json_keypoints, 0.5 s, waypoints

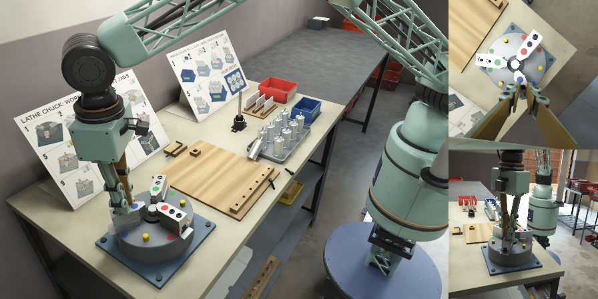R 594 813 157, 0 0 -100, -51 86 0, 18. Base. Camera 94 1133 701, 45 -67 -58, -83 -56 1
{"arm": {"points": [593.7, 813.7, 277.2, 603.4, 797.2, 157.3, 584.3, 829.5, 157.2]}, "base": [0.0, 0.0, 0.000]}

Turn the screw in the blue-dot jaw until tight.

{"arm": {"points": [593.5, 813.7, 274.3, 606.4, 799.5, 154.3, 581.1, 827.2, 154.2]}, "base": [0.0, -0.1, 0.000]}
